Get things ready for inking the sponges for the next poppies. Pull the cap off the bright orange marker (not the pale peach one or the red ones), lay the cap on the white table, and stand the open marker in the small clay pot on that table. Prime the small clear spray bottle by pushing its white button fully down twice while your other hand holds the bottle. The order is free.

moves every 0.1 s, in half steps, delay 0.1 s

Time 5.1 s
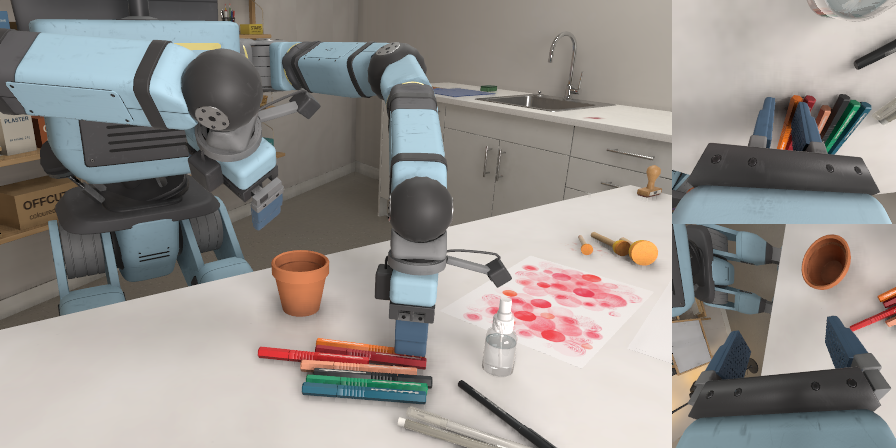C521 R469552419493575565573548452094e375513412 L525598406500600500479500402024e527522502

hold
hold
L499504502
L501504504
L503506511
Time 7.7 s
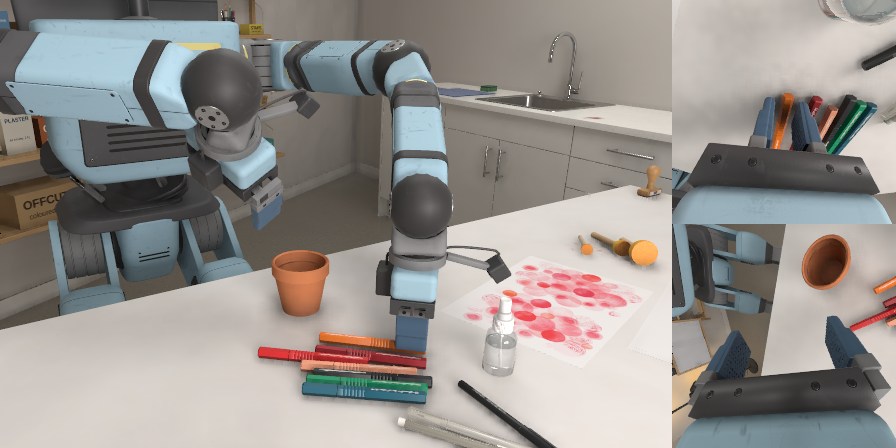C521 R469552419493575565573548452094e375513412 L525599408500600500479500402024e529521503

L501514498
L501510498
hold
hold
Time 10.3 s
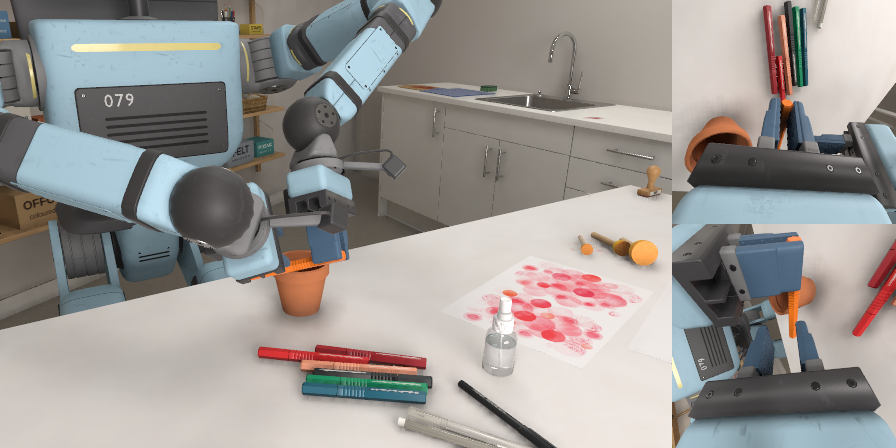C521 R481570413523555580520578441030e379530413 L496573415516582445457455421013e535490517

R505506497503506503500 L489500501e506510502
R501502498
hold
hold
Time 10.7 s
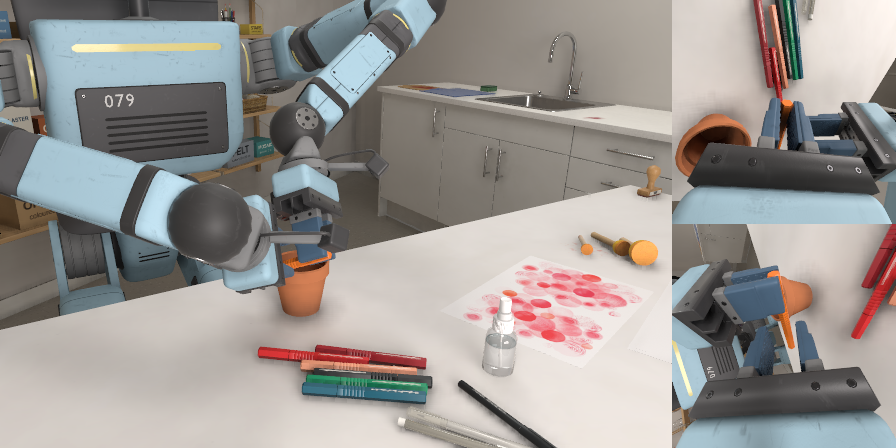C521 R482571412525554580516579441030e379530413 L494573415516579441456453424013e536491518

hold
R503504505
R503508511
R506514521
R506518525
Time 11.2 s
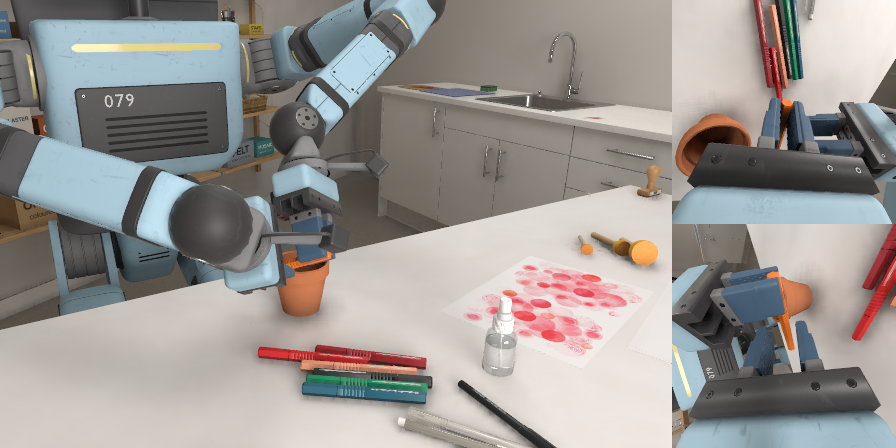C521 R482572414525554580517579441030e379531413 L494573415516579441456453424013e536491518

R508520528e502500501
R508520526
R508514521
R504510514
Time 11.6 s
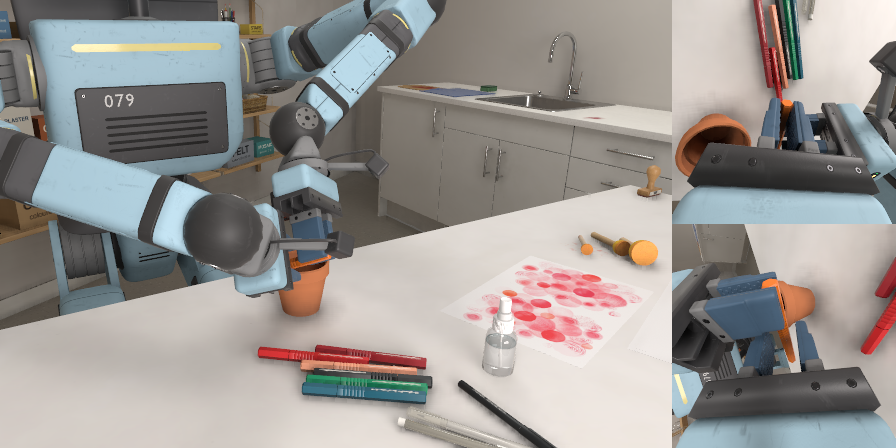C521 R484576420525554580517579441030e379532413 L494573415516579441456453424013e536491518

R502504507
hold
R500500500
R500500500500500500470
hold
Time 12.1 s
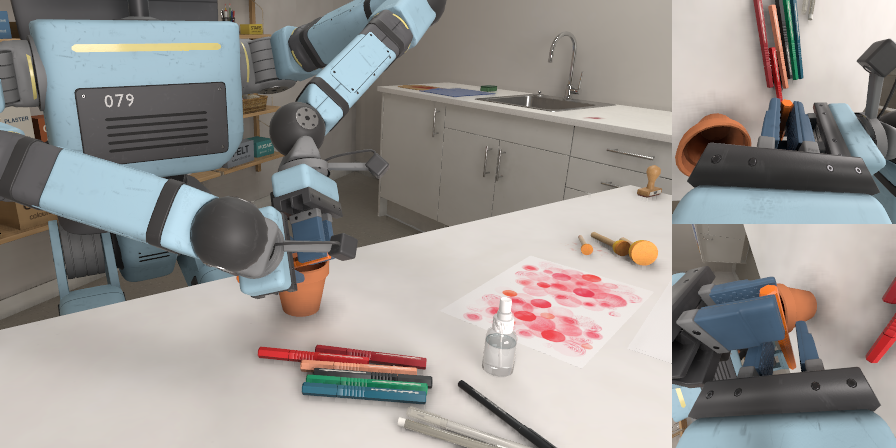C521 R485577421525554580517579441030e379532413 L494573415516579441456453424013e536491518

hold
hold
hold
hold
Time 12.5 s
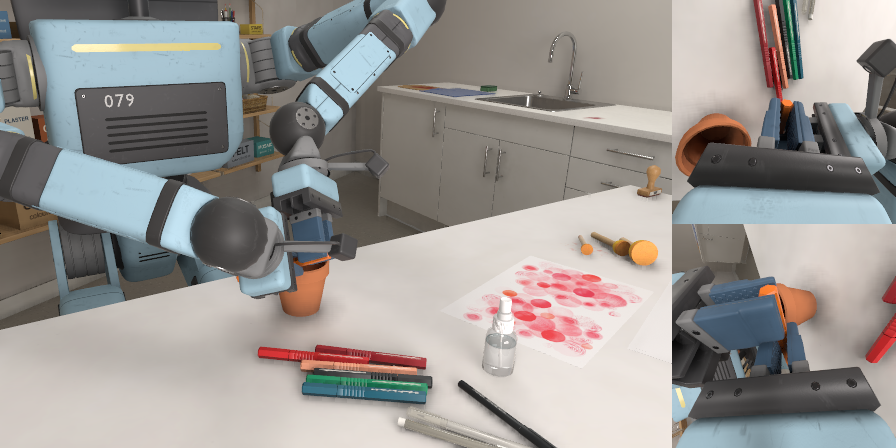C521 R485577421525554580517579441011e379532413 L494573415516579441456453424013e536491518

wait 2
R497500501 L504498499
R496502501 L509496497
R491504501 L519492494498500499500
R489506503 L523490493
R489504503 L523490493
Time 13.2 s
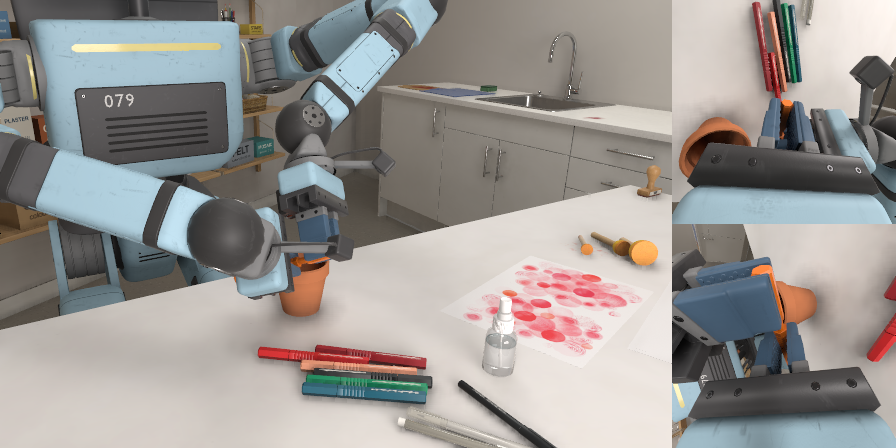C521 R483578421525554580517579441011e378532412 L498571414516579441456452424013e537491519

R491504503 L521490494
R493504502 L516492495
R495502503 L512494495
L507498498
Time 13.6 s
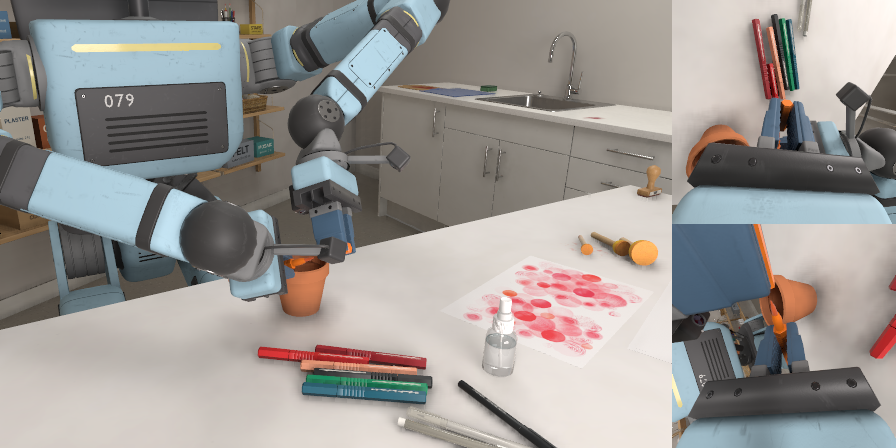C521 R481579422525554580517579441011e376533412 L501570413516579441456452424013e538491520

R498500499
L500500500
hold
R502500501498500499500 L499500502
R503494505497500495500 L505502510504496501500
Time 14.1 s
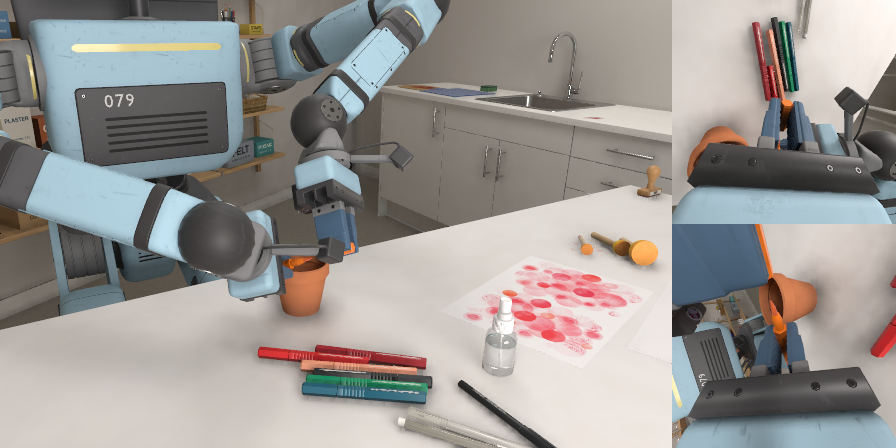C521 R481579422525554580517579441011e375532412 L502569413516579441456452424013e538491520

R504486508495498490500 L512504521507490504500
R506478513489498482500 L519508538511484510500
R511470518485498474500 L526512550515478513500
R512464523484496472500 L531514559517474514500e520494530
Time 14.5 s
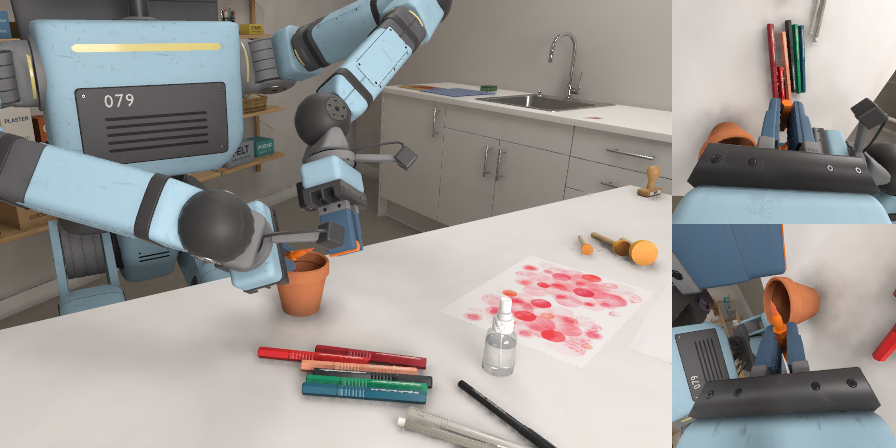C521 R482575424530556577525573436011e372530410 L505571419517583448466455417013e542491525

R512462523483496469500 L531516561519474513500
R512462521483496469500 L531516561518474514500
R514464521483496469500 L531516561518474514500
R513468523483496469500 L530520562518474514500
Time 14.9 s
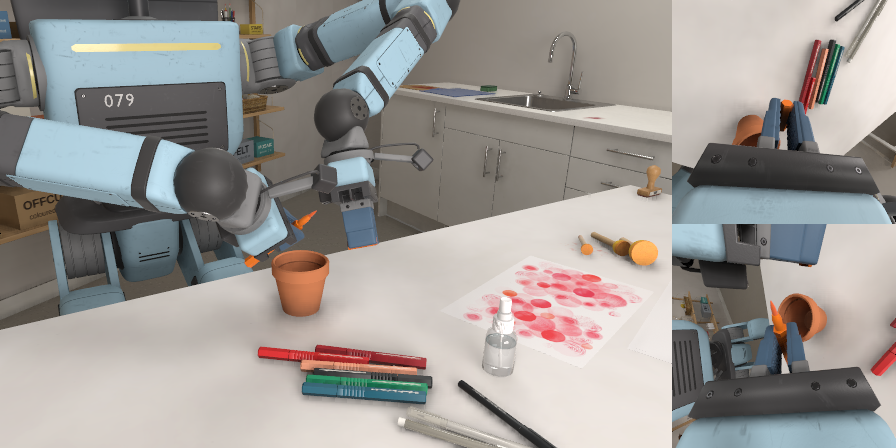C521 R485567429541558570543556429011e367528409 L512574433517591462488464407013e547491532

R512474523483496469500 L531528561518474514500
R512482523483496469500 L531536561518472514500e520512528
R512488521483496469500 L531542561518472514500
R512490521483496469500 L529544560518474514500
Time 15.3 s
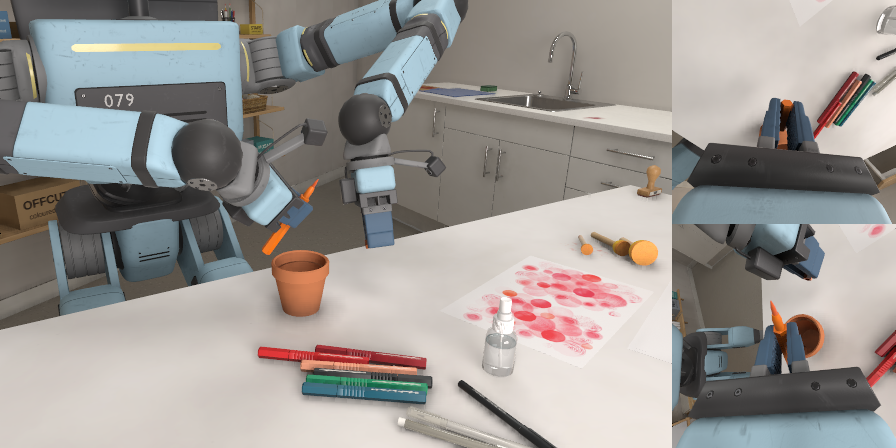C521 R488562434553556564556534424011e364528408 L519581446512597479511477403013e552494539

R513488523484494472500 L528546562518474514500e532550538
R513488523484496472500e494506498 L529544560518474514500e533550542
R512490521484496472500 L528546557517476514500e523538533
R508494515487496477500 L520540542513480511500
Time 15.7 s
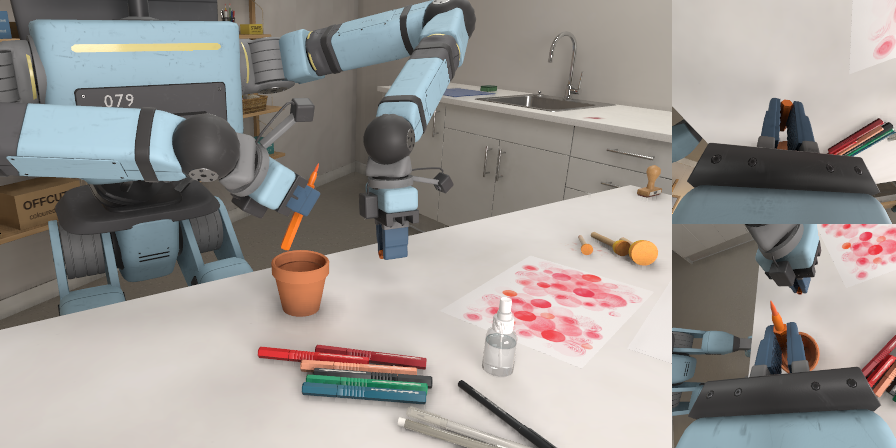C521 R491559439563552558563510423011e362530408 L525591459504600494532493405013e558503547

R505502510492498485500 L513536530511486506500
R503510505496500492500 L508532515
R501512503 L503528505
R500510500 L500520500
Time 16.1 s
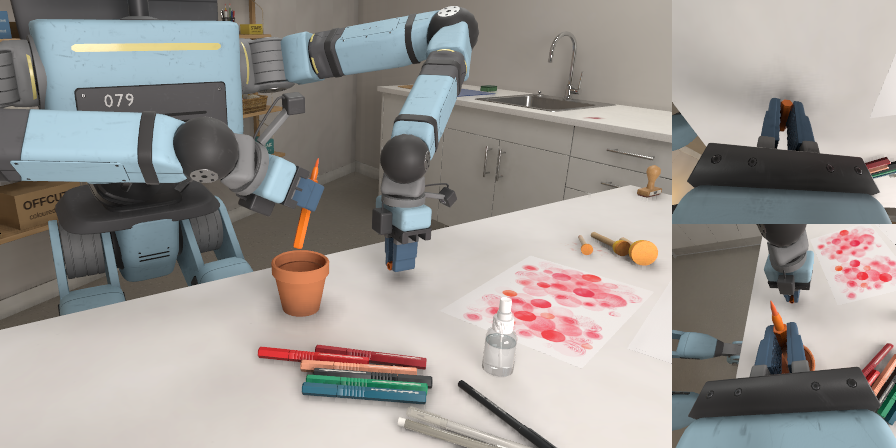C521 R492560441567548556565499424011e361533408 L528598465500600500540500408013e559507548

R498506499 L500512500499500502513
L500506500
R500502500
hold
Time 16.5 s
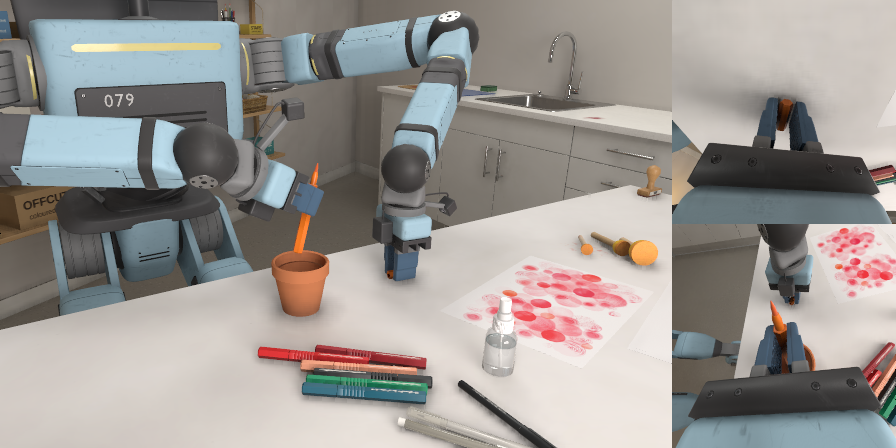C521 R492561441567548556565500424011e361533408 L528601465500600500540500408026e559508548

hold
hold
R500508500 L500492500
R499520502 L500480500
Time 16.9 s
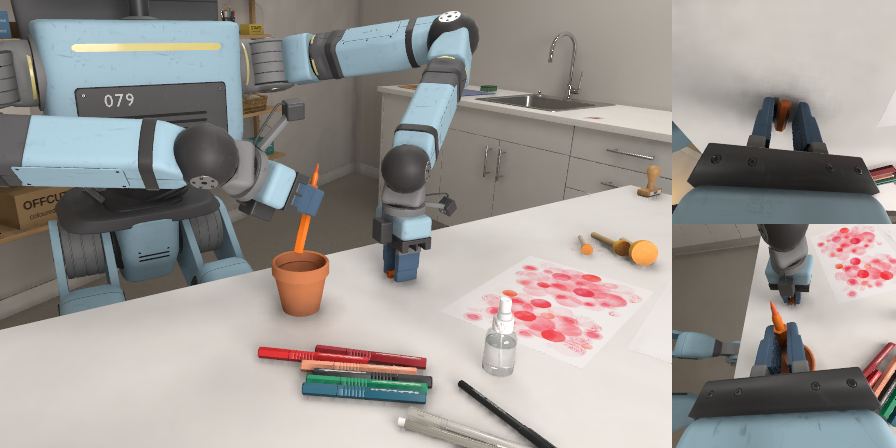C521 R492562441567549556565500424011e361534408 L528601465500600500540500408026e559508548

R501536503 L500468500
R502546501 L501460498
R502550501 L501456498
R499550502 L500456500e498476508
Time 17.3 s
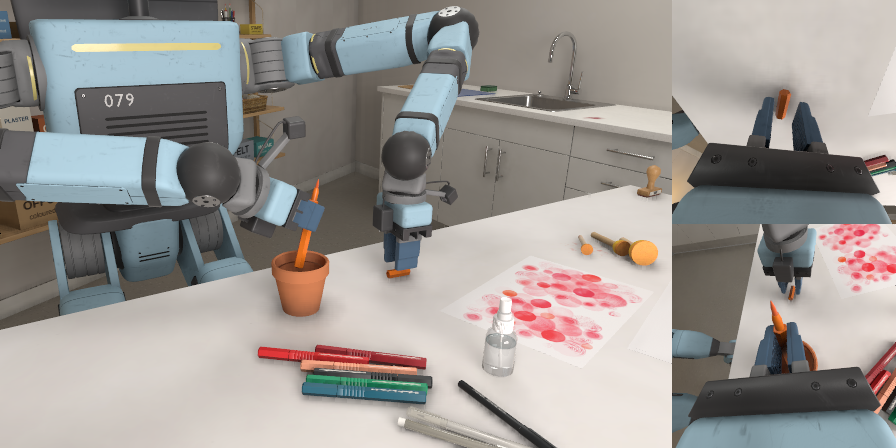C521 R492570441567549557565500424011e362540409 L528593465500600500539500408026e559504550

R499544502 L499462502
R499536502 L499474502
R502528501 L500488500
R502520501
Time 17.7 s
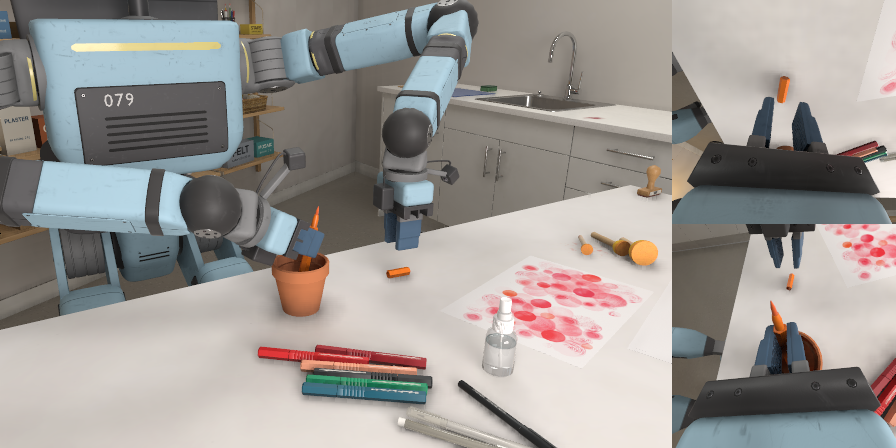C521 R492579442567548557565500424011e362545410 L528586465500600500540500408026e559501552

R500514500 L501500498
R500510500
R500504500
hold
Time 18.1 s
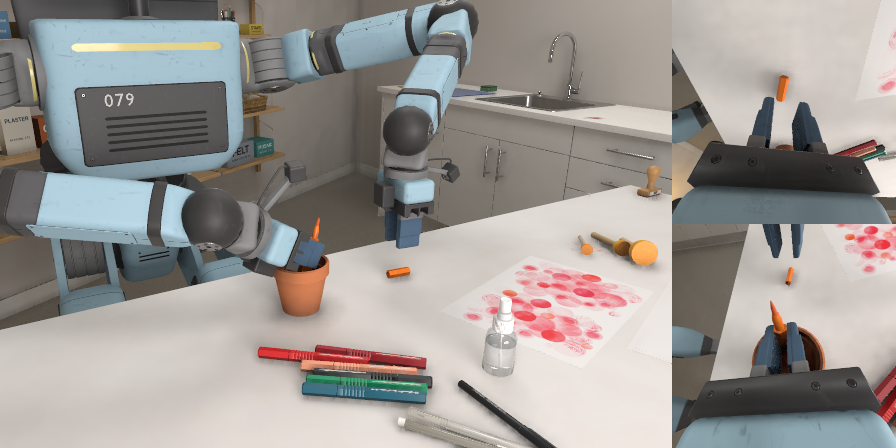C521 R492582442567548556565500424011e362546410 L528586465500600500540500408026e559501552

hold
R500500500500500500510
R500500500500500500508
hold
hold
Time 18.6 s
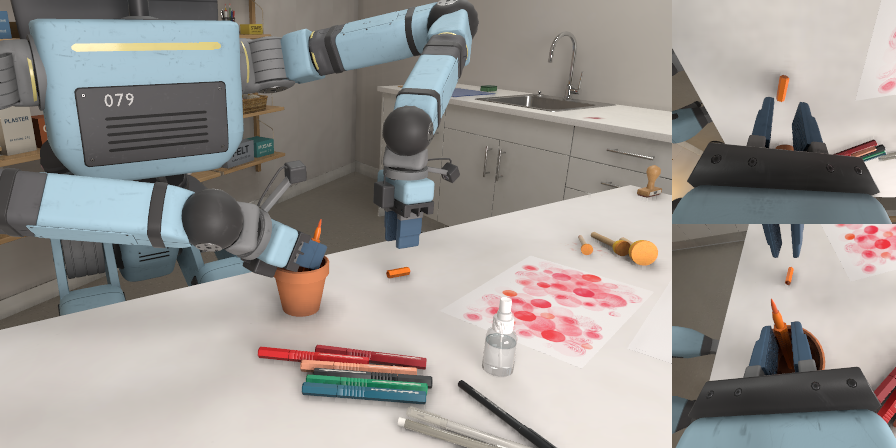C521 R492582442567549556565500424021e362546410 L528586465500600500540500408026e559501552

hold
hold
hold
hold
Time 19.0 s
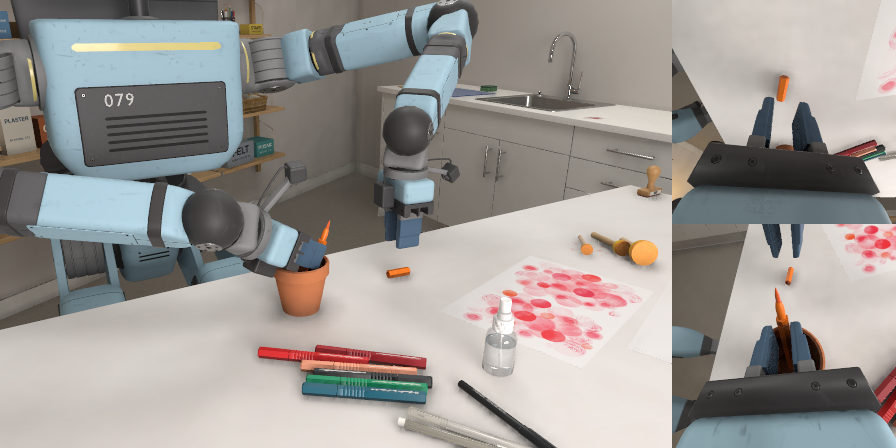C521 R492582442567549556565500424019e362546410 L528586465500600500540500408026e559501552

hold
R497492497
R492482493
R485470489
R482460484 L500498500
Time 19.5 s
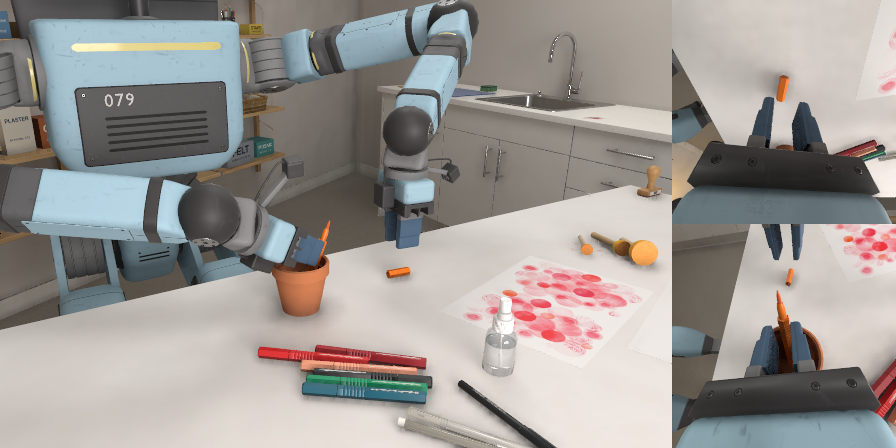C521 R491578440567549556565500424019e360544409 L528586465500600500540500408026e559501552

R490452478496500499500e486464491 L504494493497498503500
R503452478490500499500 L508488482493496508538
R523452474480502498500 L517480466489492515500
R539454471472502495500 L525472449482490522500
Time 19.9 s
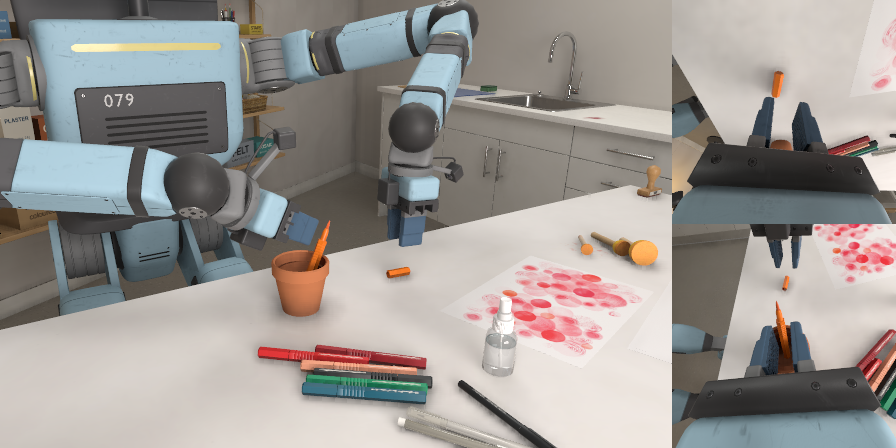C521 R491568435568552552564492424019e360535408 L530583461493600495543498410041e560503553

R548454469468502494500 L528468440479488525500
R553454467466504493500 L529466438479486527500e505520504
R553452467466504493500 L529464438478486529500
R553452467466504495500 L528464440479488527500
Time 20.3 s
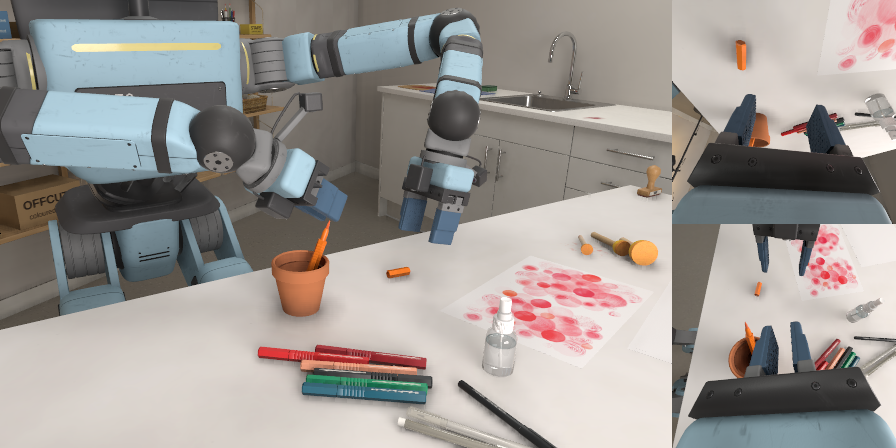C521 R502557428571560536562471427019e369523409 L536576447475594478552494415064e561508553

R553456467466504495500 L530468440479488527500
R553464467466504495481 L531474438479486527500
R553484467466504493500 L531490438479486527500
R553500467466502493500 L529508438479488527500
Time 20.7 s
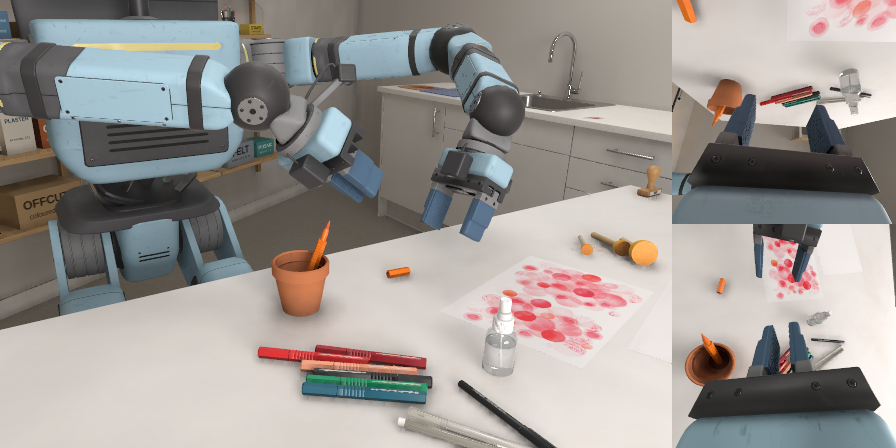C521 R514550420575564518558450436000e380513414 L542570434459583461561493421064e561516550

R553512467466502495500e546478526 L529522438478488529500
R553518467466504495500 L531526437478486529500
R553520467466504493500 L532526439479486527500e485558463
R553520467466504493500 L529526438479486527500
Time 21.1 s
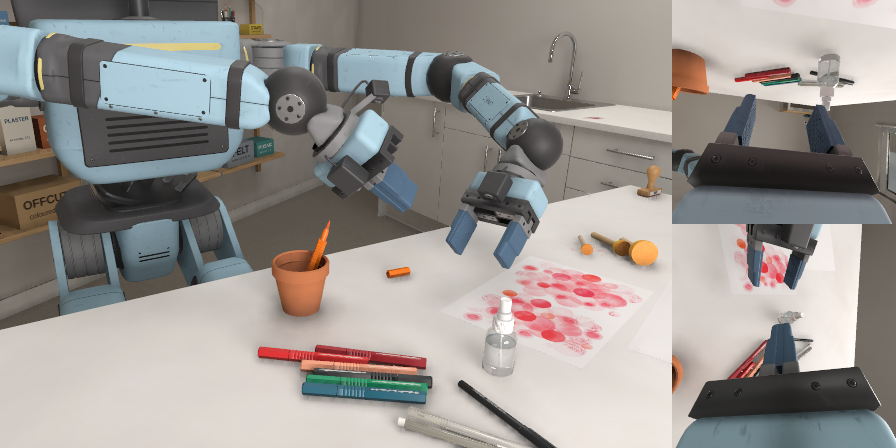C521 R526553413577564500555433450000e391510419 L549575420448565445570496429064e559529543

R551520466466504493500 L528526440479486527500
R548520469468504494500 L529528444479488525500
R537514476476504496500 L522520457484490518500
R524510485484502497500 L513512473490494511500
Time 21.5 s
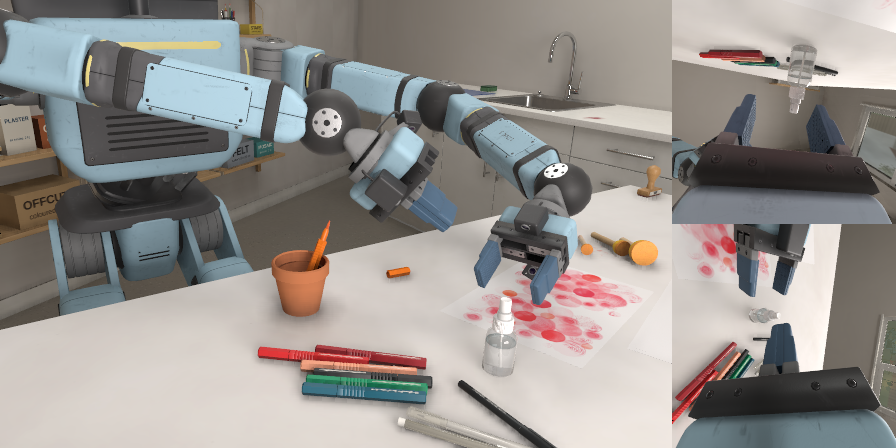C521 R536557407579559485552422465000e402511426 L555580408443547432576499435064e553542534

R509504492 L504504487
hold
hold
hold
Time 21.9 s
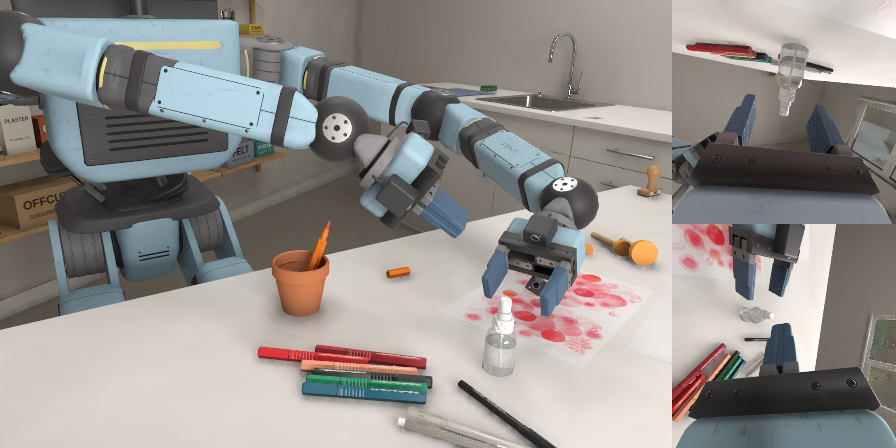C521 R537557406580558483551420467000e403511427 L556581407443544431577500436064e551544532

hold
L496506492
L490516484
L481528473
L478536465
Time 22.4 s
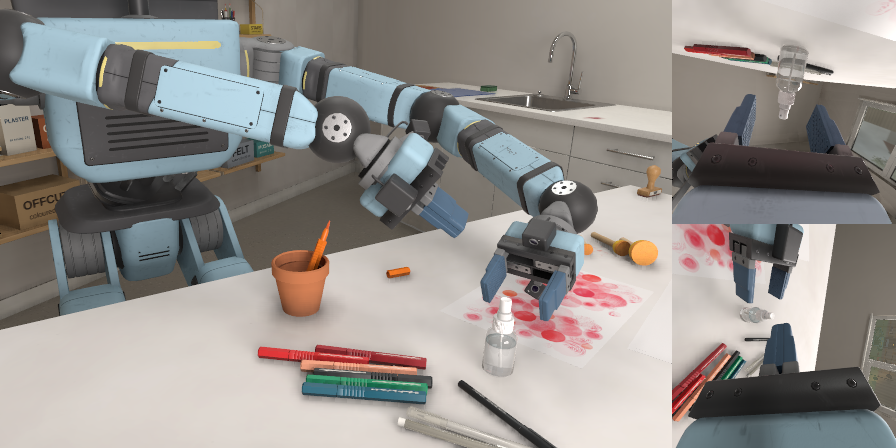C521 R537557406580558483551420467000e403511427 L555583405443544431577500436064e548546529

L476538463
L479536468
L483528475
R500500500498500499500 L485522480
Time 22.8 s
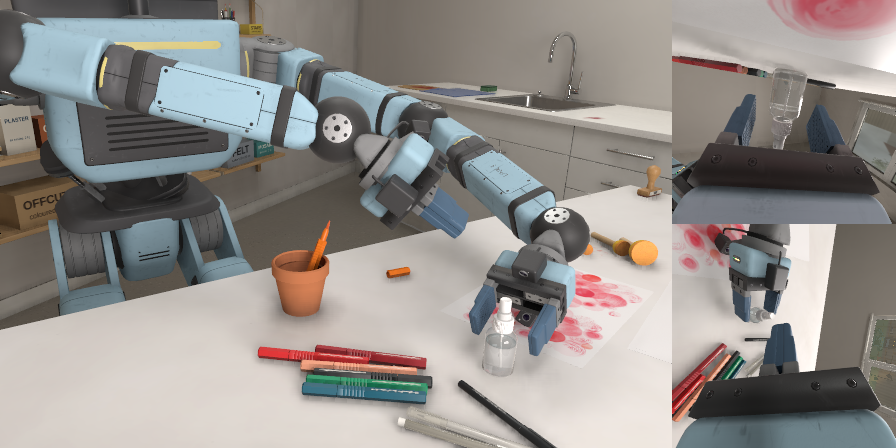C521 R537558406580558483551420467000e403511427 L550591397443544431577500436064e541550520

L490516486
L494510492500498500500
L497504497
hold
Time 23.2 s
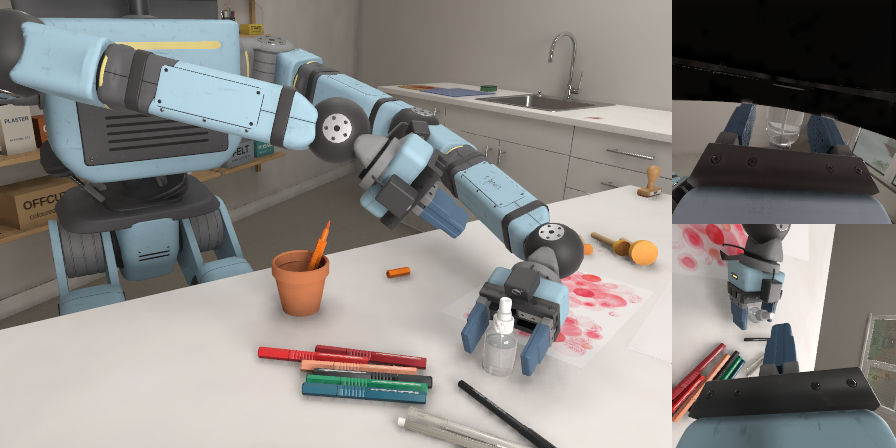C521 R537558406580557482550420468000e403511427 L548594394443544431577500437064e538551517

hold
L500500500500500500460
L500500500500500500460
L500500500500500500460
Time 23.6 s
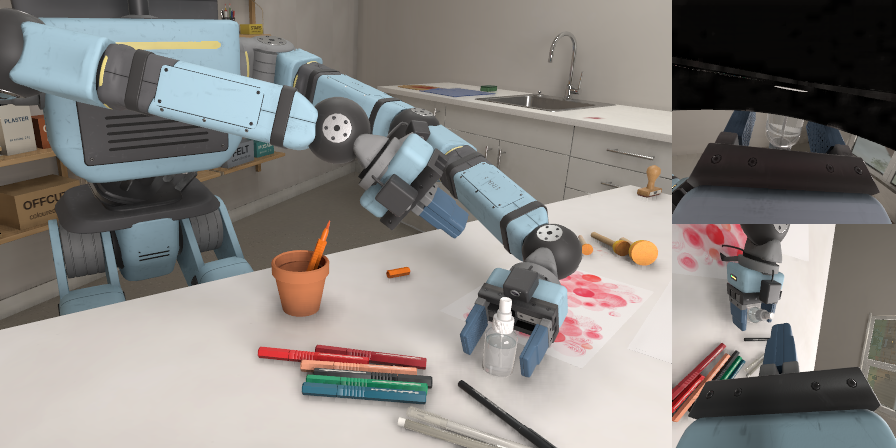C521 R537558406580557482550420468000e403511427 L548594394443544431577500437045e538551517

L500500500500500500463
hold
hold
R511510493496500501500
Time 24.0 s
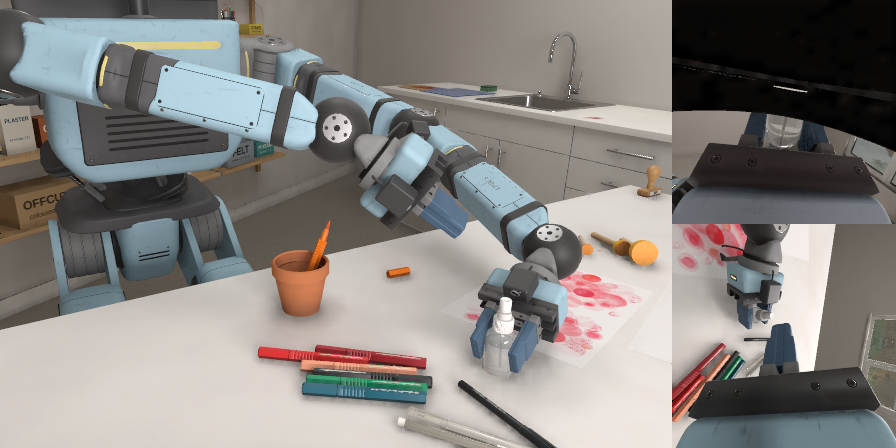C521 R537558406580557482551420468000e403511427 L548594394443544431577500437037e538551517

R522522484488502498500
R537540476480502496500
R547552471476502496500 L502500501
R550554474480502498500
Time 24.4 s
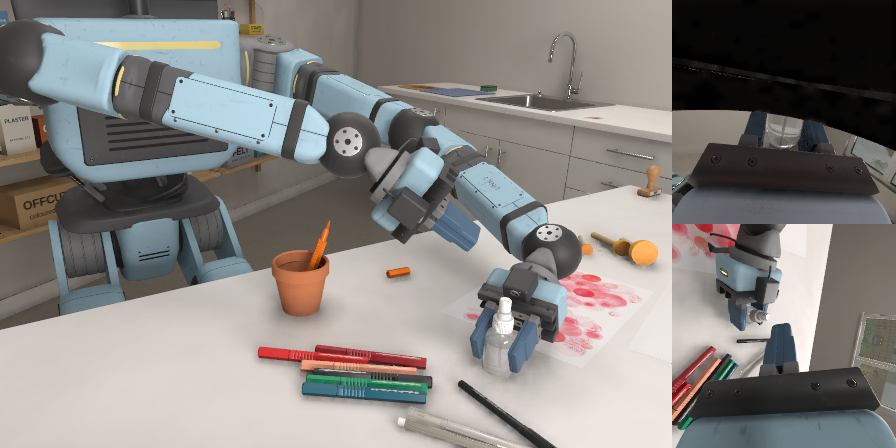C521 R543564402581554476549416476000e412519433 L548594394443544431577500437037e538551517

R545546479486502498500
R530532485
R518520491
hold
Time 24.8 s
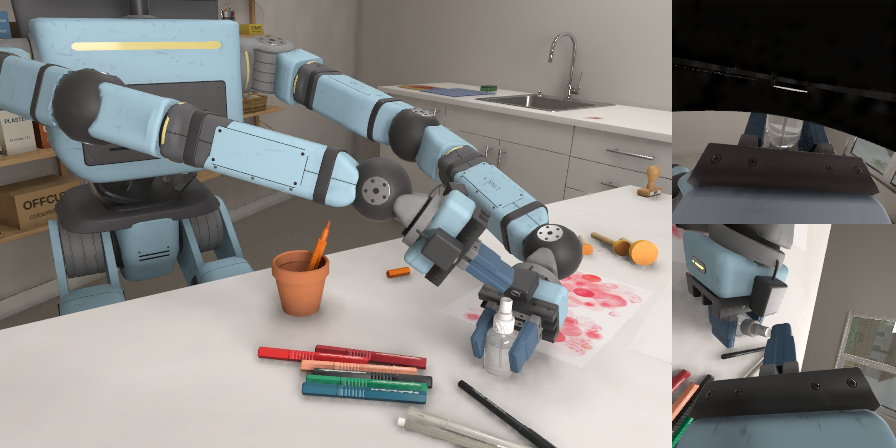C521 R551573397581551471548414483000e421532443 L548594394443544431577500437037e538551517

R503502499
hold
hold
R500508500
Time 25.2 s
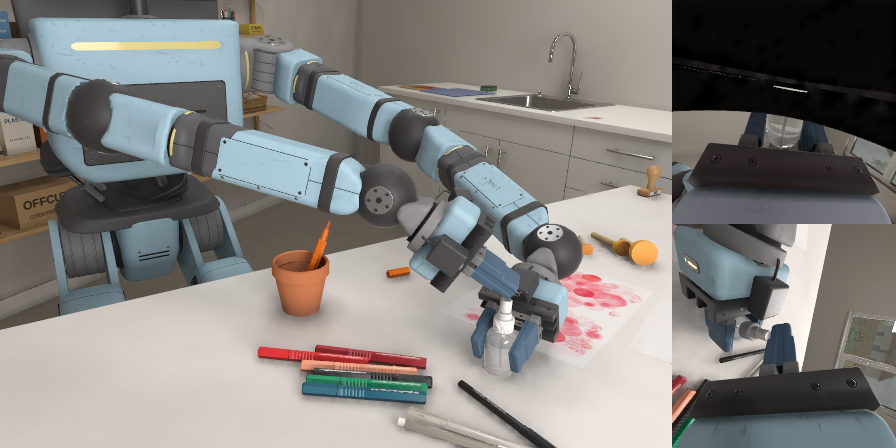C521 R552573397581551471548414483000e422532444 L548594395443544431577500437037e538551517

R500514500
R500520500
R500522500
R500522500
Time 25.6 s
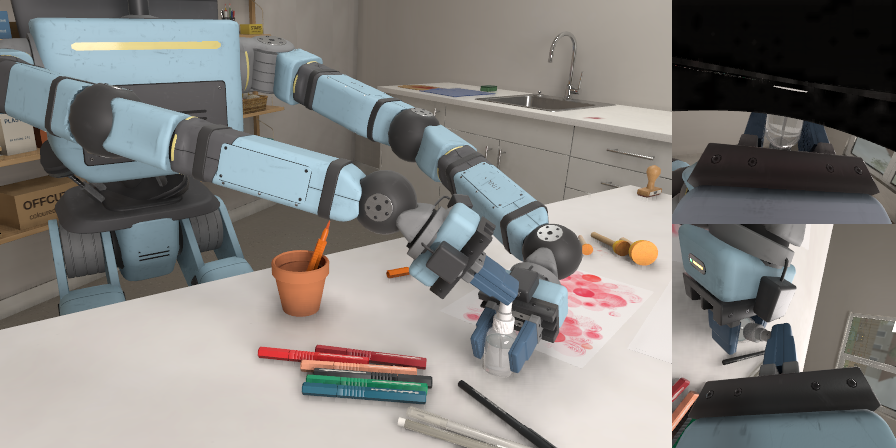C521 R552576397581550470547414483000e422535445 L548594395443544430577500437037e538552517

R500522500500500500500
R500518500
hold
hold
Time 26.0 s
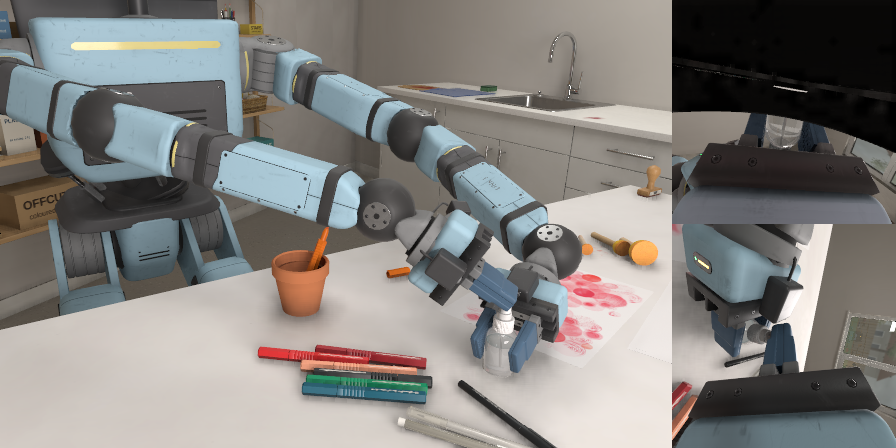C521 R552577397582549470546413483000e422536445 L548594395443544430577500437037e538552517

R500510500
R500500500
R501490498
R500484500
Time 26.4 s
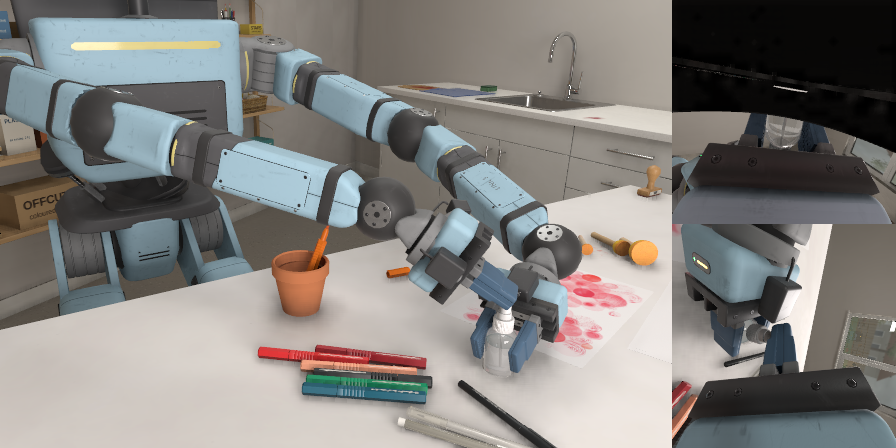C521 R552576397582550470547413483000e422534445 L548594395443544430577500437037e538552517

R500488500
hold
R500504500
R500512500
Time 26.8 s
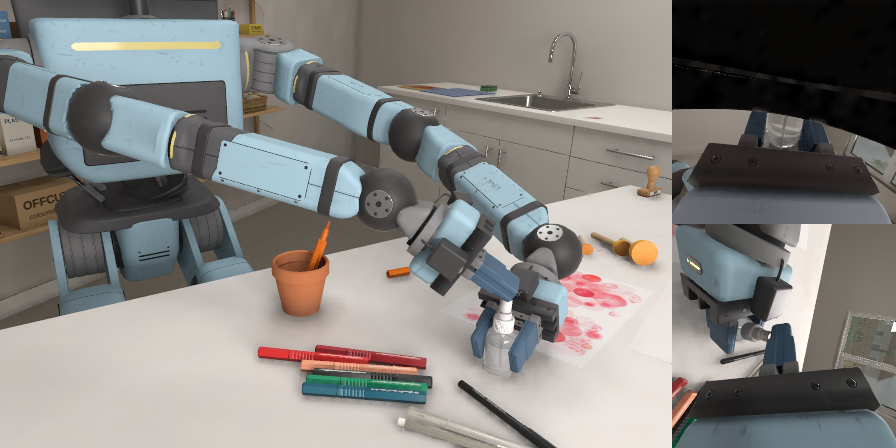C521 R552574397581550470547414483000e422533444 L548594395443544431577500437037e538551517

R500518500
R500520500
R500522500
R501522498
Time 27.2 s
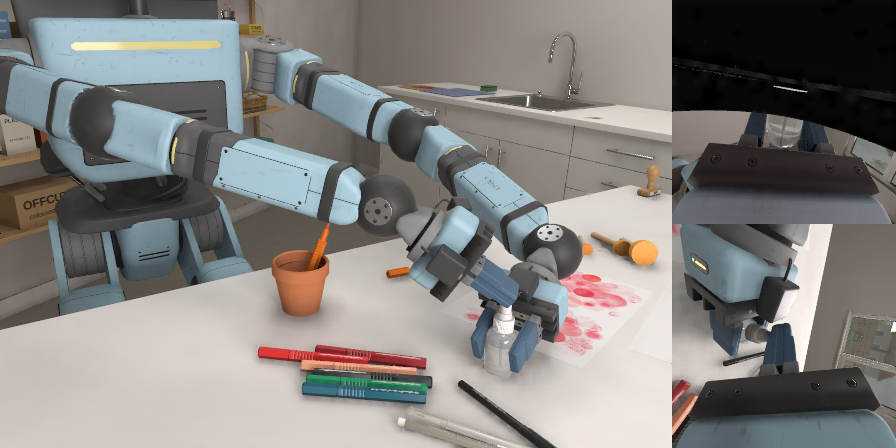C521 R552577397581550470547413483000e422535445 L548594395443544430577500437037e538552517

hold
hold
R500504500
R498488499
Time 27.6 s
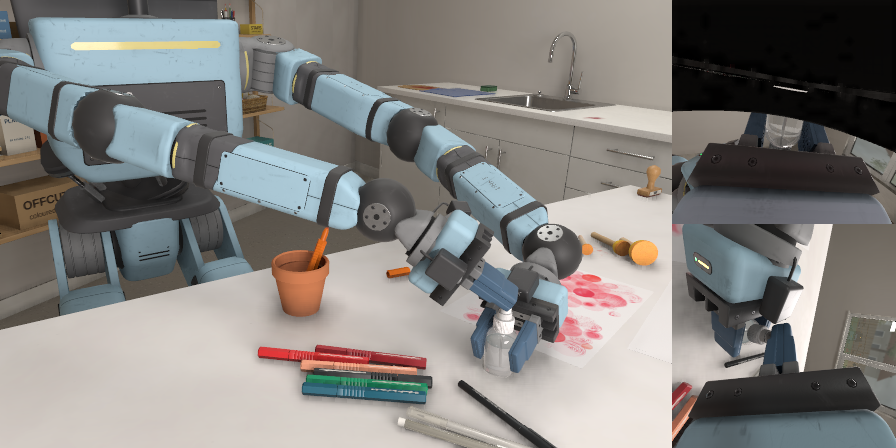C521 R552577397582549470547413483000e422535445 L548594395443544431577500437037e538552517

R491470501
R481458506
R472452510
R468462513 L500500500500500500527
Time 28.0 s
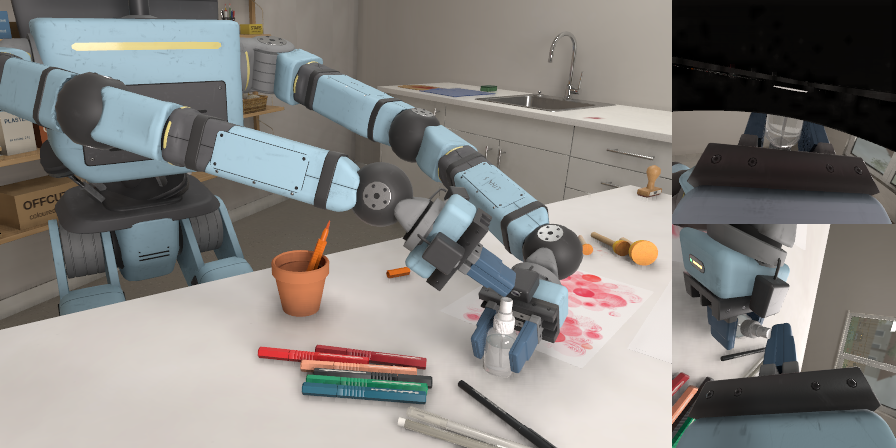C521 R549570398581550470547413483000e416524438 L548594394443544431577500437037e538551517

R479480508
hold
hold
R498498499 L502500501
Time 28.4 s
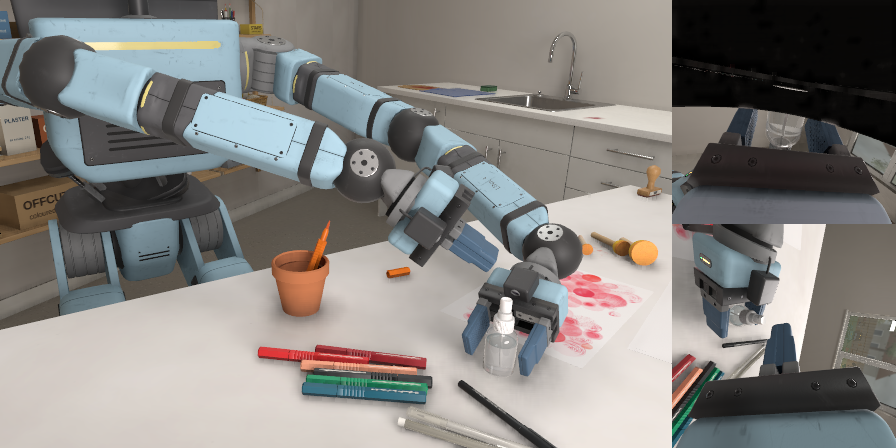C521 R546566400581550470547414483000e413519435 L548594394443544431577500437064e538551517

R488490505 L504492508
R479480508e481458487 L510484516
R469468511e473440485 L521474526
R466464514500500500540e466440483 L527464534
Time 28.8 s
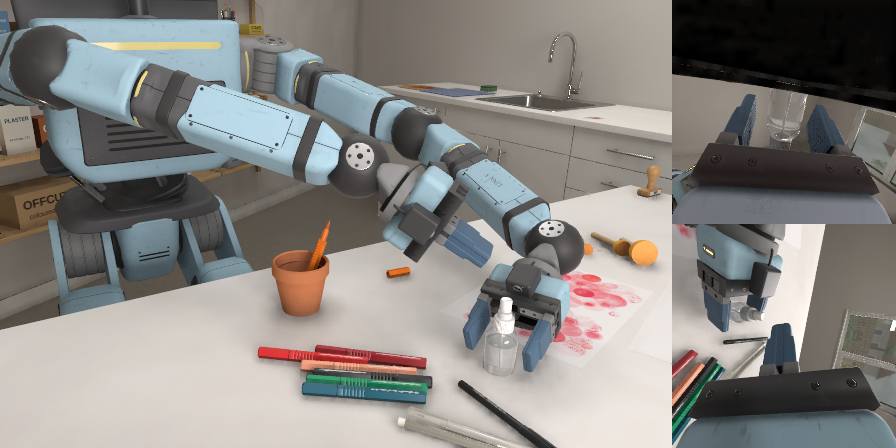C521 R543563401581550470547414483000e410510433 L549592397443544431577500437064e542550522

R474474510500500500540 L530452537
R487490506500500500540 L529444535
R497498501500500500540 L529440533e533460540
R500500500499500502532 L526436531
